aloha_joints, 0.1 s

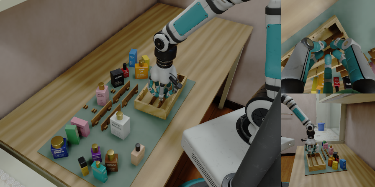R joints -22 9 131 0 39 -16, 415 144 850, 0 0 -100, 78 62 0, 22, tips 0 -19 146, 19 -6 147, 11 15 146, -12 15 146, -19 -6 146. Torso joints 581. Base. Camera -215 538 1545, 66 -31 -69, -42 -91 1
[-0.385, 0.161, 2.292, -0.003, 0.688, -0.286, 0.14, 0.000, -0.019, 0.146, 0.019, -0.006, 0.147, 0.011, 0.015, 0.146, -0.012, 0.015, 0.146, -0.019, -0.006, 0.146, 0.581, 0.000, 0.000, 0.000]

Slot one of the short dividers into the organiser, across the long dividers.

[-0.381, 0.181, 2.300, 0.002, 0.655, -0.293, 0.15, 0.000, -0.019, 0.146, 0.020, -0.006, 0.146, 0.011, 0.015, 0.146, -0.012, 0.016, 0.146, -0.018, -0.006, 0.146, 0.581, 0.000, 0.000, 0.000]
